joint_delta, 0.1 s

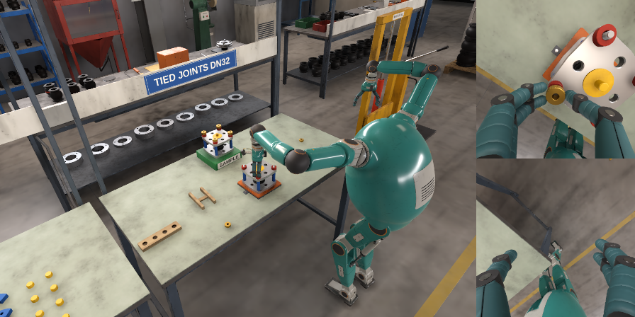R joints 29 123 -3 111 123 -87 156, 366 -412 221, 0 0 -100, -66 -75 1, 121, tips 0 -70 145, 12 68 146, -12 68 147. L joints 108 114 -90 110 -74 85 -35, 378 483 144, 1 0 -100, 60 -80 1, 26, tips 0 22 144, 12 -21 145, -12 -21 145. Torso joints 441. Base. Camera -565 1326 1111, 65 -50 -57, -63 -77 -5

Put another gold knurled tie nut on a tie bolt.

R500500500501500500501499t500500500i500499500m500500500 L585498416496491507790498t500499500i500500500m500501500
